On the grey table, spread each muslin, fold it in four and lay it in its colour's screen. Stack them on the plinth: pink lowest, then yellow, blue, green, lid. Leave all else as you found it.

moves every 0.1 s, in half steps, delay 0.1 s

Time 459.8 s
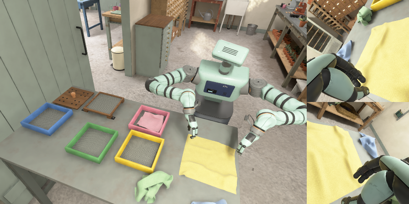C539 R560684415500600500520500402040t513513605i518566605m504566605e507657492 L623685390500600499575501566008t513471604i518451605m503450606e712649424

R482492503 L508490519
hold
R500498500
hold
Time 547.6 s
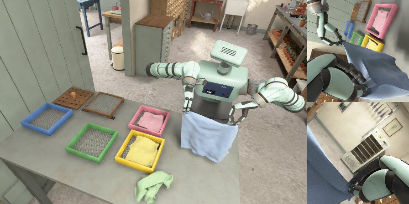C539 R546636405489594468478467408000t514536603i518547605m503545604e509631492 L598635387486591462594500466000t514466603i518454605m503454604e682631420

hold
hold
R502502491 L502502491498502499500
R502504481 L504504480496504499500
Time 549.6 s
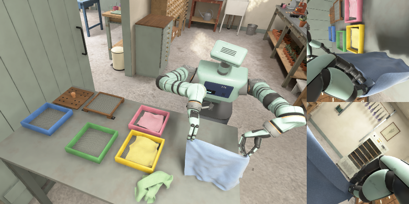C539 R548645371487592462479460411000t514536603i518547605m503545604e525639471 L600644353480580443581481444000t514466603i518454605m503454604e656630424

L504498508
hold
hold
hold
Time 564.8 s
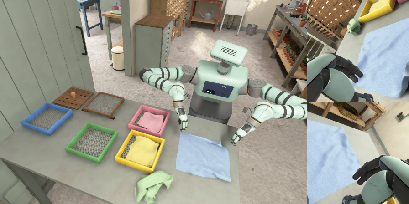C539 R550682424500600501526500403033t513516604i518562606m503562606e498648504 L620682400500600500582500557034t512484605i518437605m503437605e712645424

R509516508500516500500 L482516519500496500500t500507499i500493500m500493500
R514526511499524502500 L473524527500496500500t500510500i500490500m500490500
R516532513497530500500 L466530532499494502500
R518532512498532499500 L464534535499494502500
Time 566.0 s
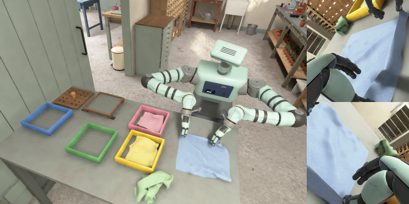C539 R558703428500600499475499403032t513517604i518561606m503562606e502653495 L602703415499600499576501565055t512494605i518427605m503427605e694653417

R502518501 L500518503
R502514501 L502514501
R502512501 L502514501
R502512501 L500512500
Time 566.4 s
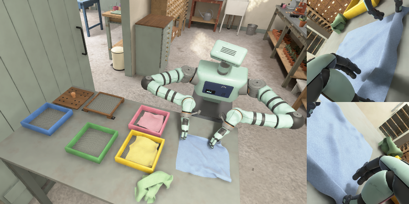C539 R558708428500600499475499403032t513517604i518561606m503562606e502657494 L602708415499600499576501565055t512494605i518427605m503427605e693657417

R502512501 L500510500
R502510501 L502508501
R502504501 L500506503
R500502503
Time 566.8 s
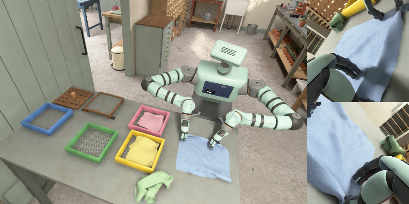C539 R558710428500600499475499403031t512517604i518561606m503562606e502659494 L602710415499600499576501565055t512494605i518427605m503427605e693659417

Rt500499500 Lt501500500
hold
R500500500
hold
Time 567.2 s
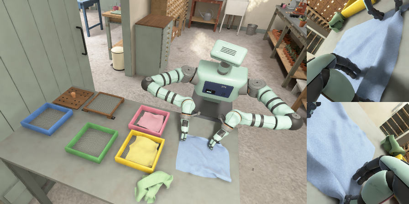C539 R558710428500600499475499403031t512518604i518561606m503562606e502659494 L602711415499600500576501565055t512494605i518427605m503427605e693659417

R502500501499500502500 Lt502500500
hold
Rt501499501
hold
Rt501496501i500503500m500502500 Lt502503500i500497500m500497500
Rt501491500i500506500m500506500 L503500503t502510500i500491500m500491500
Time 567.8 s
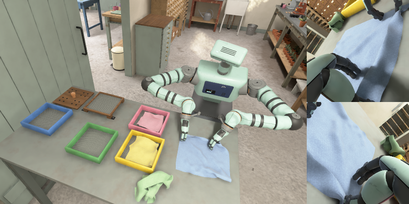C539 R558710428500600499475499403031t512518605i518561606m503562606e502659494 L602711415499600500576501565055t512495605i518427605m503427605e693659417

R499502504t501490500 L505500504t502517499i500486500m500486501
Rt501490500 L506500505t502520496m500486500
Rt501492500 L506500505t501516495i500493499m500489500
R502502504t500493500 L506500505t500506497i500497499m500492499
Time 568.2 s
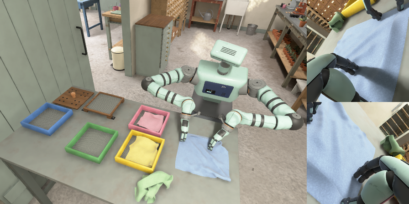C539 R558710429500600498475498403044t513511605i518567606m503568606e502659494 L602711415499600499576501565081t515512603i518413605m503414605e694659417

L506498505t498498501m500494499
R501502506t500496500 L505498507t500495502
L505498507m500499500
R501502506t500498500 L506498505t499497501m500503501
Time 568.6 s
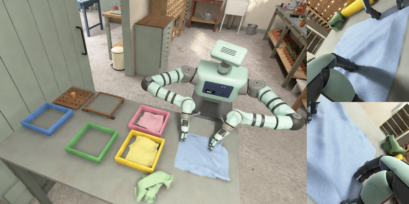C539 R558710429500600499475499403046t513508605i518567606m503568606e502659494 L604711416499600499576501565081t514513602i518411604m503407604e695659417

R502502507 L506498505497500500500
Rt500499500 L505498507m500504501
R501502506 L505498507m500503500
Rt500499500 L506498505m500503500
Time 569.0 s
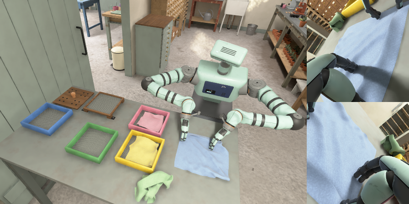C539 R559710430500600499475499403046t513509604i518567606m503568606e502659494 L605711417499600498576502565081t513511603i518411604m503409605e696659417

Rt500499500 L506498505
L508498506
Rt499499500 L508498506
Rt499500500 L509498505m501501501
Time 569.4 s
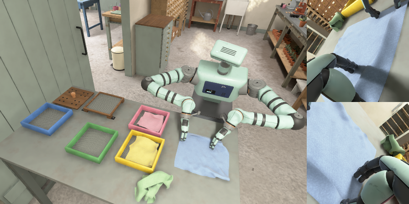C539 R558710430500600499475499403045t513510604i518567606m503568606e502659494 L606711418499600498576502565081t513510603i518411604m503411605e697659417

L509498505
hold
Rt499500500
Lm499502500
Rm501499499
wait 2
Rt499501500
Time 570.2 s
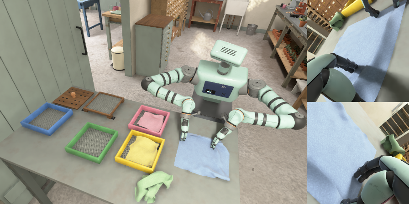C539 R559710430500600499475499403044t513510604i518567606m504567605e502659494 L607711419499600498576502565081t513511603i518411604m504411605e698659418

Rm499501501 L500496503
L500490503
Rt499501501 L500482500503500500500
L500476500m500499500
L503472500
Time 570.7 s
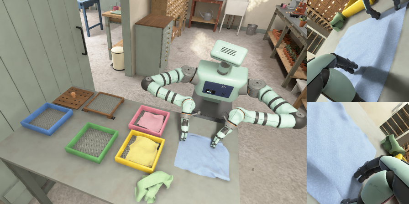C539 R559710430500600499475499403044t513510604i518567606m503568606e502659494 L607709419499600499576501565081t513511603i518411604m503412605e698658418

L508470496500502500500
L515470491501508498500
Rt498501500 L523468485501512498500
L527468483500514500500
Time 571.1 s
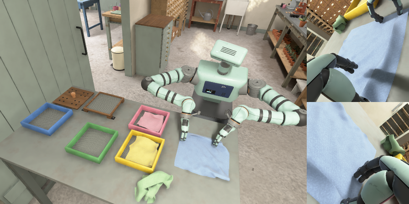C539 R559710430500600499475499403044t513511605i518567606m503568606e502659494 L611702417499600500579501561081t513511603i518411604m503411605e703653419

L528468481500514500500
L528466481501514498500
L528466481501514498500
Rt499501500 L524472483500512500500
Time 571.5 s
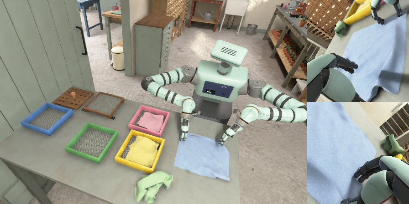C539 R559710430500600499475499403044t512511605i518567606m503568606e502659494 L616696413500600500585500553081t513511603i518411604m503411605e710650422

Rt499501499 L517480488500508500500
L509486495501504498500
L504492498
hold
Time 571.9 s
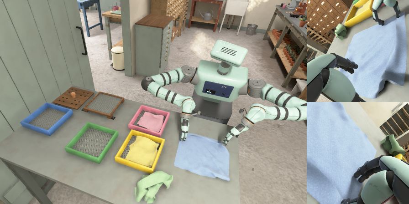C539 R559710430500600499475499403044t512511604i518567606m503568606e502659494 L620692410500600501588500548081t513511603i518411604m503411605e714648425

Rt499502500
hold
Rm501500499
hold
L499498502
hold
L499498502
Rm499500501
hold
Lt500493501i500503501m500502500
Rt500502501 Lt500490501i500508501m500508500
Lt500491501i500512501m500512500
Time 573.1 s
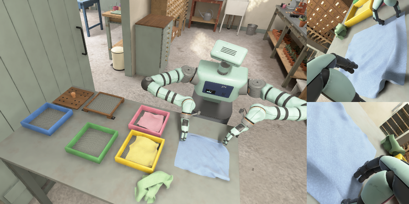C539 R559710430500600499475499403044t512511604i518567606m503568605e502659494 L619692410500600501587499549081t513509603i518411604m503411605e714648425

Lt500493500i500510500m500511500
Lt500495500i500504500m500505500
Lm500500499
Lt500492500i500504500m500502499
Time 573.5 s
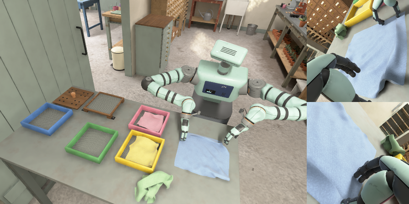C539 R559710430500600499475499403044t513511605i518567606m503568606e502659494 L619692410500600501587499549063t513498604i518423606m503423605e714648425

Lt500499500i500501500m500502500
hold
Li500499500
hold
Rt500502500
hold
Rt500502499
R499496502
R499488502
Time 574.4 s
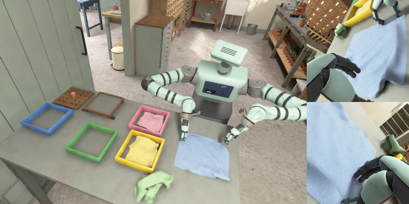C539 R559710430500600499475499403043t513511605i518567606m503568606e502659494 L619692410500600501587499549060t513497604i518425606m503424605e714648425

R500478503
R502472504t500499501
R500476503
R502482501
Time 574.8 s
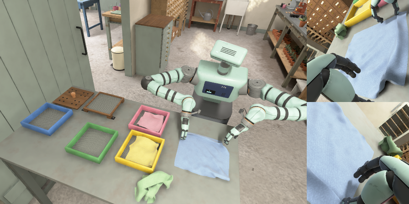C539 R558706430499600498475498403042t513512604i518567606m503568606e502656495 L619692410500600501587499549060t513497604i518425606m503424605e714647425

Rt500499500
hold
hold
R494496488500502500500t500503500i500497500m500497500 L496500486500494500500t500496500i500502500m500503500
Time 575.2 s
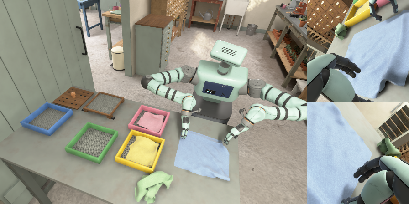C539 R559705430500600498475498403043t513511605i518567606m503568606e502656495 L619692410500600501587499549060t513497604i518425606m503424605e714648425

R488494470m500498500 L490504471499486502500t500491500i500507500m500508500
R487492453t500508499i500495499m500497499 L484508456499478502500t500494500i500511500m500511500
R484490443t500501500i500498500 L481510444498474499500t500495500m500505500
R481490438500502500500m500498500 L481510438498472499500t500495500i500504500m500505500
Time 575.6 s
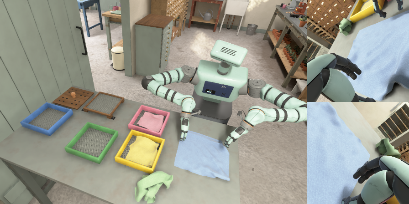C539 R556704424500600499474499403038t513514605i518564605m503566605e503656493 L617694404500600501582500557048t513491604i518430606m503431605e711649423

R481492438t500498500i500501500 L479510440497470500500i500502500
R481490438 L479510440497470500500t500501500m500501500
R481488438497502500500 L479508440499470502500t500497500i500504500m500502500
R481488438e522502469 L479508440497470503500t500499500i500501500m500501500
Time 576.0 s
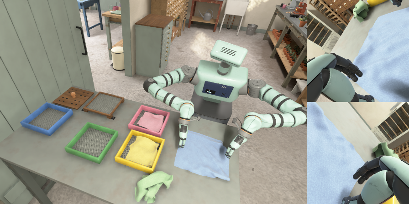C539 R552703409500600500474500404036t513514605i518564605m503564605e506657487 L613697390500600501568499573039t513487604i518435606m503435605e702651419

R481490438499502502500 L481510438497470500500t500495500i500503500m500502500
R481490438 L481510438497472500500t500499500i500499500m500499500
R481492441497502500500 L480510442497472500500m500499500e446506490
R487502456 L484514459497478500500m500499500
